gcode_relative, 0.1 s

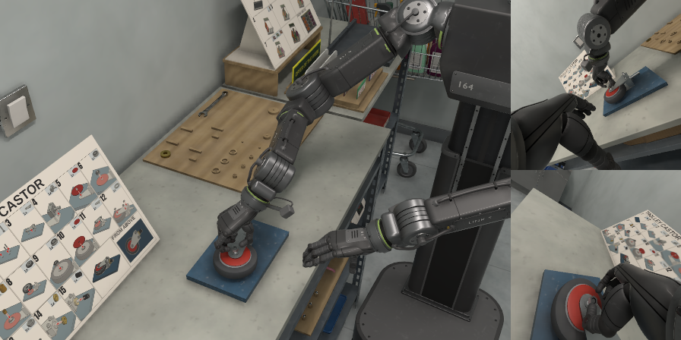R 620 -381 69, 2 -2 -100, 84 -54 2, 11, tips 15 23 90, 14 56 92, 5 37 62, -8 34 55, -18 32 50. L 589 -168 116, 12 -27 -96, -41 87 -29, 81, tips 13 10 103, 18 -89 104, 3 -90 105, -11 -90 102, -24 -88 86. Base. Camera 1316 101 938, -68 -41 -61, -52 85 0

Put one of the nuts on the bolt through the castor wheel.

T1 G91 G1 X0.1 Y0.6 Z1.0 A0.1 B0.1 C0.1 S11.0
